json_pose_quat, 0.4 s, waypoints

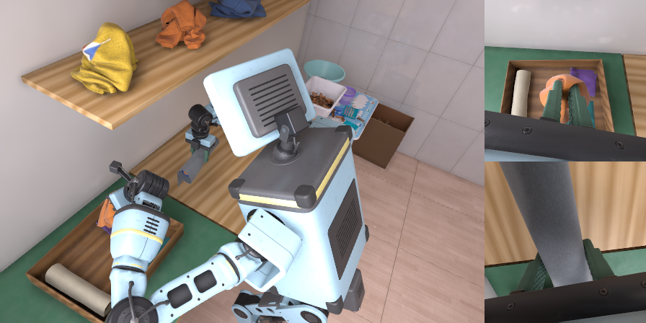R 499 -119 185, -1 0 -100, -100 -9 1, 50. L 491 315 357, 71 0 -70, -12 -98 -13, 11. Base. Camera -81 702 1149, 31 -65 -69, -85 -51 10
{"right": {"position": [0.499, -0.119, 0.185], "rotation": [0.002, 0.737, -0.676, -0.002], "gripper": 0.050}, "left": {"position": [0.491, 0.315, 0.357], "rotation": [0.037, -0.918, 0.082, -0.386], "gripper": 0.011}, "base": [0.000, 0.000, 0.000]}

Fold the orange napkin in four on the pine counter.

{"right": {"rotation": [0.002, 0.735, -0.678, -0.002], "gripper": 0.044}, "left": {"position": [0.491, 0.314, 0.357], "rotation": [0.036, -0.921, 0.077, -0.381], "gripper": 0.006}, "base": [0.002, 0.007, 0.000]}
